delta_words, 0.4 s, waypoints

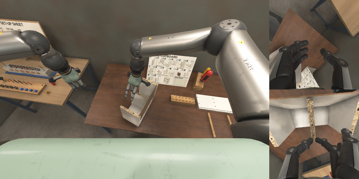R 4 571 365, -5 100 -7, -50 -8 -86, 3, tips 0 -11 145, 23 81 144, 0 10 146, -23 78 145. L -349 497 371, -8 97 24, -43 -25 87, 34, tips 0 26 145, 23 -25 147, 0 -25 147, -23 -25 146. Base. Head 0 57. Camera 852, 0 84 54, 100 0 0

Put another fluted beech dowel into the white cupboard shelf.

R left 2 down 8 away 2 close 3t500505497i500500500m500492497r500501500 L right 0 open 1t500500500i500500500m500501500r500500500
